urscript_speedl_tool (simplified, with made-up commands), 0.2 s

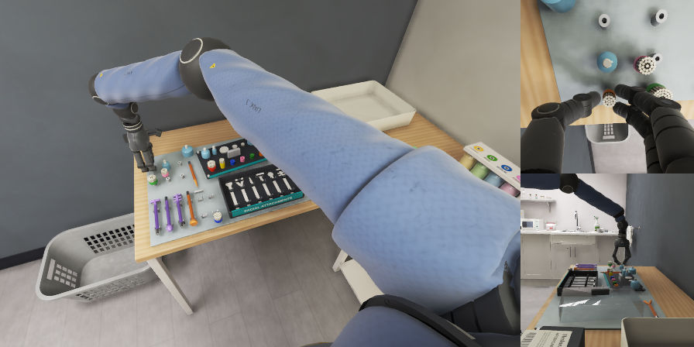R -447 715 726, 0 100 0, 21 0 -98, 19, tips 0 -21 177, 15 20 178, -15 20 178. Camera 765, 0 73 68, 100 0 0

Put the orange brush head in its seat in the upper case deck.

speedl(in_tool([0.000, 0.000, 0.000, 0.00, 0.00, 0.00]), a=5)
rq_move(226)
set_thumb([0.000, 0.012, 0.000])
set_index([0.000, -0.015, 0.000])
set_middle([0.000, -0.014, -0.001])
